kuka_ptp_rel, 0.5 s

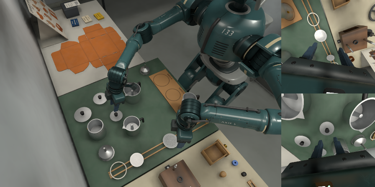R joints 77 4 -74 49 -116 84 -135, 627 -34 886, 19 2 -98, 4 100 3, 35. L joints 109 53 -112 100 100 -82 10, 471 271 960, 0 0 -100, 56 83 0, 70. Torso joints 372. Base. Camera 750 447 1674, -28 -50 -82, -87 49 0

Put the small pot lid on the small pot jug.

R: PTP_REL {A1 -1.98, A2 -1.71, A3 -1.40, A4 -4.02, A5 -0.69, A6 -2.77, A7 -2.08}
L: PTP_REL {A1 -0.02, A2 0.01, A3 0.00, A4 -0.04, A5 0.00, A6 0.01, A7 -0.05}
